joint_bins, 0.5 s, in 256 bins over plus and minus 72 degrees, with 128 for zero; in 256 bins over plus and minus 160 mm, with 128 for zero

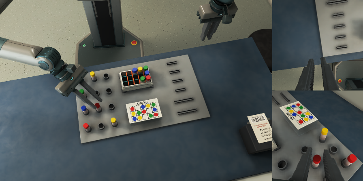R joints 89 35 -94 108 -112 45 29, 682 4 893, 42 57 -71, 80 -60 0, 28. L joints 131 76 -112 113 106 -103 45, 461 479 1013, 0 0 -100, 14 -99 0, 17. Torso joints 595. Base. Camera 1053 152 1791, -42 2 -91, 6 100 0

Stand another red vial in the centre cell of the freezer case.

127 128 128 128 127 128 128 56 128 128 128 128 128 128 128 34 128 128 128 128
